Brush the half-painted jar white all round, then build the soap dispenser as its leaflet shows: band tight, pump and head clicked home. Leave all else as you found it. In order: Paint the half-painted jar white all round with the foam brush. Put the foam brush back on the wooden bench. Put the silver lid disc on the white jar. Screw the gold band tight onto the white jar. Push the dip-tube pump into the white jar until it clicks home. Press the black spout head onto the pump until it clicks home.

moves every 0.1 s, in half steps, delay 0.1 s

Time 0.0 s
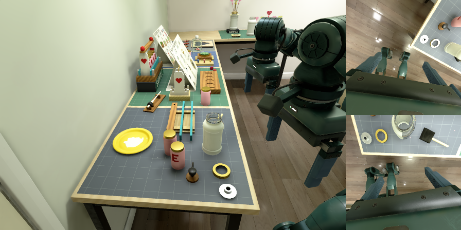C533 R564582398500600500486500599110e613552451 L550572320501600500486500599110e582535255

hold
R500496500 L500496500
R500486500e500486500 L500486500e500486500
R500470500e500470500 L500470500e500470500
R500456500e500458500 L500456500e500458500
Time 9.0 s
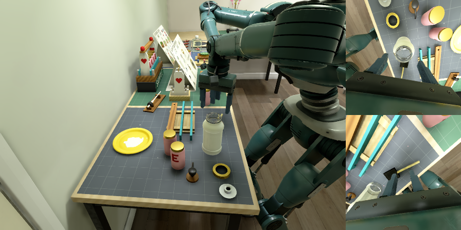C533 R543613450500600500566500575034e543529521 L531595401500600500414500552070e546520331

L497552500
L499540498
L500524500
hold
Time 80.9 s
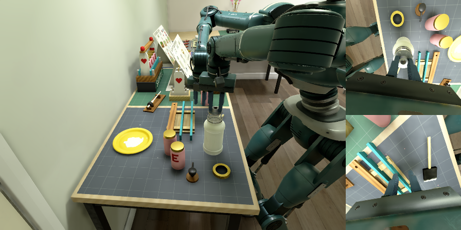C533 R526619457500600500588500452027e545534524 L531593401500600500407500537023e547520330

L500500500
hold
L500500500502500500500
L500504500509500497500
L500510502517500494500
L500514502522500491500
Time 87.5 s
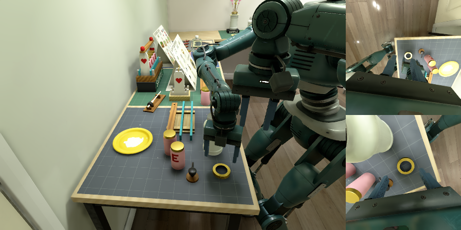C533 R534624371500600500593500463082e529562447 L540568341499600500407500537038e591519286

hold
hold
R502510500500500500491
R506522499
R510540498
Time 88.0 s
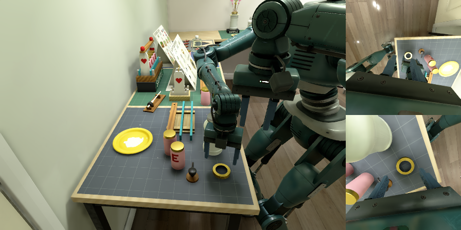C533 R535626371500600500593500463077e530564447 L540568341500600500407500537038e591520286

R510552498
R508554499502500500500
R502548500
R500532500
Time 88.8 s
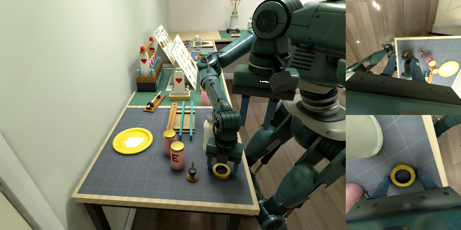C533 R536640371500600501593500463073e533570445 L540568341500600500407500537038e591519286

R500500500500500500460
R500500500500500500460
R500500500500500500460
R500500500500500500460
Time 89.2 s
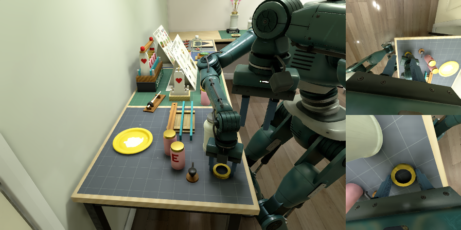C533 R536640371500600501593500463061e533570445 L540568341500600500407500537038e591520286

R500500500500500500490
R500500500500500500490
R500500500500500500490
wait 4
Le502490502
Le507474505
Le511460510
L500500500e512456512
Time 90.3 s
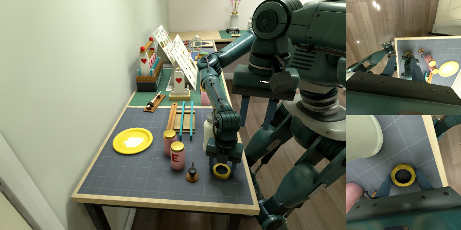C533 R536640371500600501593500463061e533570445 L540568341500600500407500537038e592515287

Le512456514
Le514454516
Le513450520
L500500498e515448522
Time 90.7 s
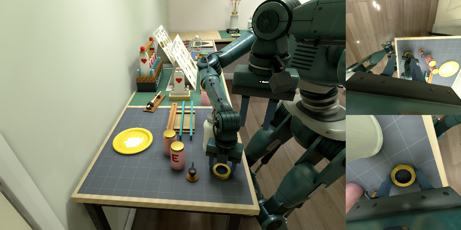C533 R536640371500600501593500463061e533570445 L540568341500600500407499537038e595505290

Le514448526
Le512450528
L500498500500498500500
Le502484510
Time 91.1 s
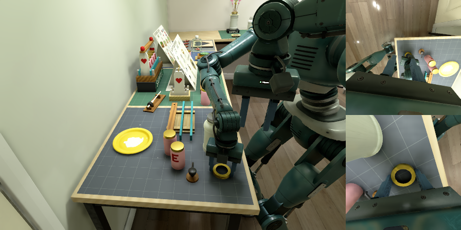C533 R536639371500600500593500463061e533570445 L540568341499600500407499537038e597496295

R500500500
hold
hold
R500482500 L500502500500456500500e494524487
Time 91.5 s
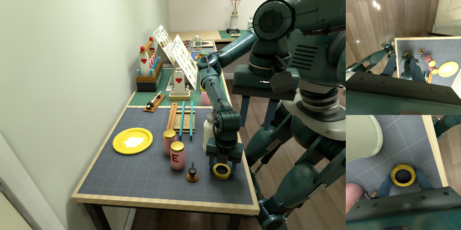C533 R536639371500600501593500463061e533570445 L540568341499600500407499536038e597495296

R500462502 L500502500500412500500e488546474
R497434508 L500502500500390500500e484558469
R495412518 L500500500500388500500e488552474
R496396526498500500500e473446530 L500500500502388500500e491544480
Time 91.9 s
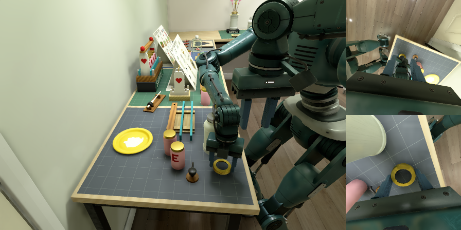C533 R536630372500600500593500463061e530564448 L540568341500600500403500478038e595505290

R495392532e475442535 L500500500502386502500
R495390534 L500500500500388502500
R495392536 L500500500500388500500e498500500
R493406544 L500500500502388500500
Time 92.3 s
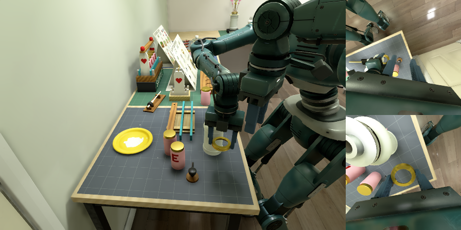C533 R535604380499600499593500463061e525552456 L540568341499600500458499409038e594507289

R491426557 L500500500502386500500
R488454577500500498500 L502500502502386500500
R487480587 L500500502500388500500e498506498
R489496571 L500500500500388500500
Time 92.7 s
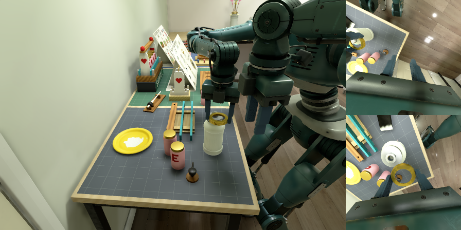C533 R533594392500600499593500463061e523548470 L540568341499600500528500404038e594507289

R493500547 L500500498500388500500
R496500524 L500500500502388500500e500500500
L500502502502394500540
L499508506504430501540
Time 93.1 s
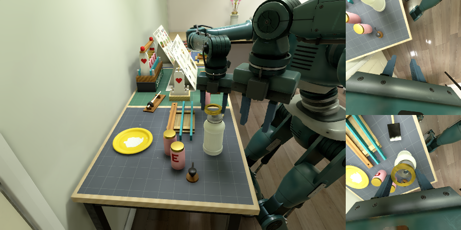C533 R531593401500600499593500463061e523548477 L540568341500600500592501461044e594508289

L498514514510470500540
L496530528520490501540
L494544538528492500540
L495552546532490501533
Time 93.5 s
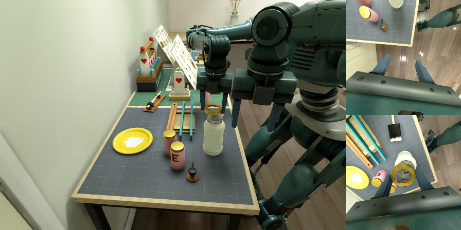C533 R531593401500600500593500463061e523548477 L540572345499600510597504476075e594511288

L495554550536488501500
L492554551536488501500
L493554549536490501500
L493552549536490501500
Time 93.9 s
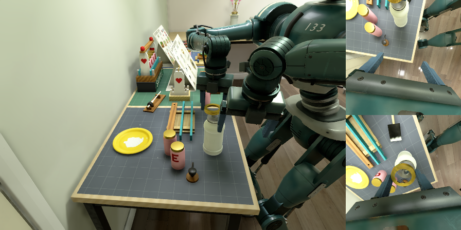C533 R531593401500600500593500463061e523548477 L538585357496593537599510487104e593520285

L493552549536490499500
L493550549536490499500
L493550549537490497500
L493550547537490497500
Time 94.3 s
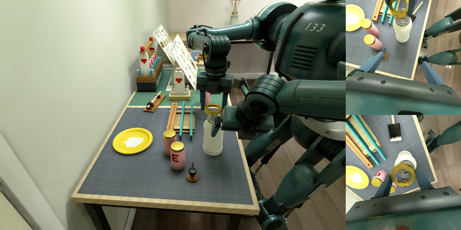C533 R531593401500600500593500463061e523548477 L537595366493582557599511495104e590528284

L493550547537490497500
L493550547537490495500
L493550547537492495500
L493550547537492495500
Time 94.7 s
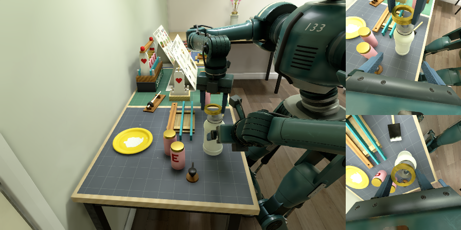C533 R531593401500600500593500463061e523548477 L535607377491562578600507506104e586541285

L493548547537492495500
L493546545535492495500
L494542540533494497500
L496532530525494498500
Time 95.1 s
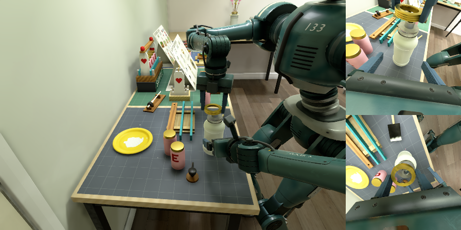C533 R531593401500600500593500463061e523548477 L534616386488544589599502512104e585560288

L497520518516496498500
L499508508
hold
L500500500
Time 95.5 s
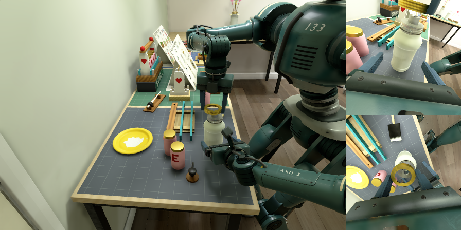C533 R531593401500600500593500463061e523548477 L533619389487534593599500514104e586565290

hold
hold
L499502510500500500486
L499506520
L497512536500500498500
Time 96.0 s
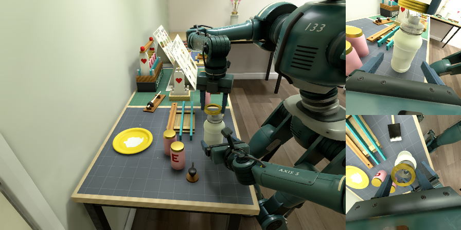C533 R531593401500600500593500463061e523548477 L533620391487534593599500514092e585566291

L495516546
L492518551
L493518547500500500500
L497514536
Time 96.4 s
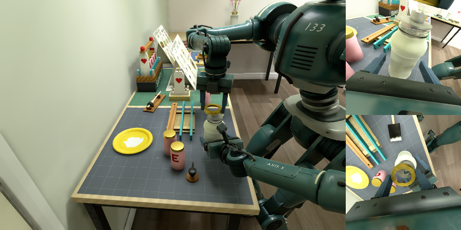C533 R531593401500600500593500463061e523548477 L531623401487534593599500514090e578571296

L498510524
hold
L499500504
hold
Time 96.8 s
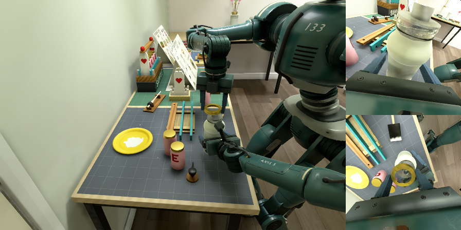C533 R531593401500600500593500463061e523548477 L531625404487534593599500514090e577572298

L500500500500500500460
L500500500500500500460
L500500500500500500460
L500500500500500500460
L500500500500500500460
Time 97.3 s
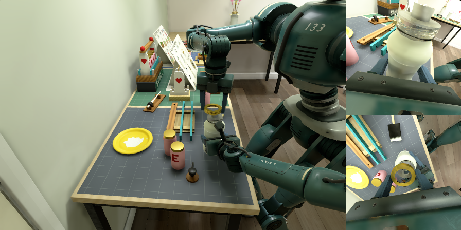C533 R531593401500600500593500463061e523548477 L531625404487534593599500514071e577572298

L500500500500500500490
L500500500500500500490
L500500500500500500490
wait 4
R502506498
R507512497
R511518496
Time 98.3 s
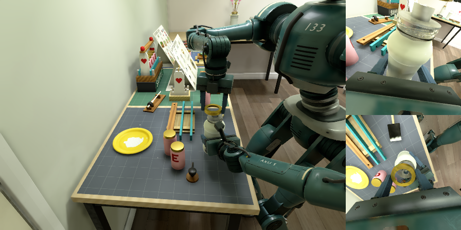C533 R532595401500600500593500463061e523548476 L531625404487534593599500514071e577572298

R511522496
R507520497
R502516498
R500512500
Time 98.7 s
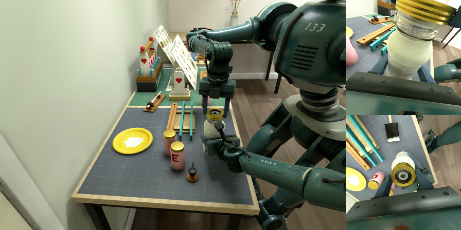C533 R533599400500600500593500463061e524551476 L531625404487534593599500514071e577572298

R500510500
R500508500
hold
R500502500
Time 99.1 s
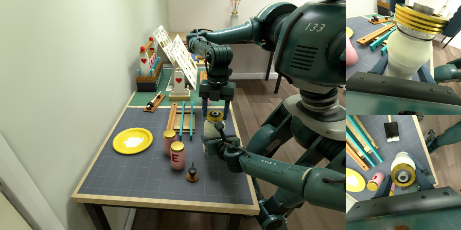C533 R533600400500600500593500463061e524552476 L531625404487534593599500514071e577572298

hold
hold
hold
R500500500500506500500
R500502500500540500500
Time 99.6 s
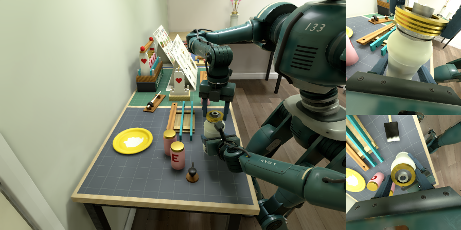C533 R533600400500600500593500463061e524552476 L531625404487534593599499514071e577572298

R500506500500576498500
R500508500500594498500
R502510500498596498500
R502508500498598498500
